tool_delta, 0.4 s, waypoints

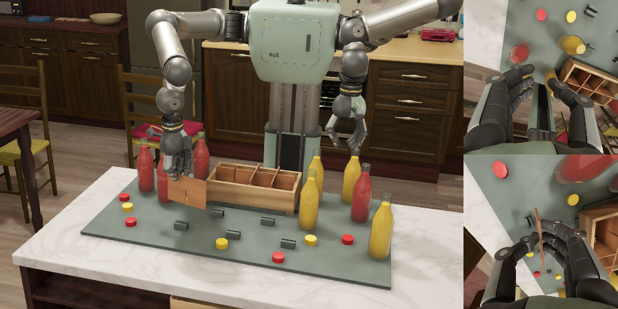R -151 651 1321, 4 100 7, 46 -8 88, 0, tips 0 -10 144, 23 7 146, 0 7 146, -23 7 146. L 334 554 1347, 0 100 0, -100 0 -1, 22, tips 0 21 145, 23 -19 147, 0 -19 147, -23 -19 147. Base. Camera 824, 1 41 91, 100 -1 0

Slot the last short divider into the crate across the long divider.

R486589471500496556500t500512494i500494497m500494497r500493497 L500501500500500500501t500500500i500500500m500501500r500500500 B500500500
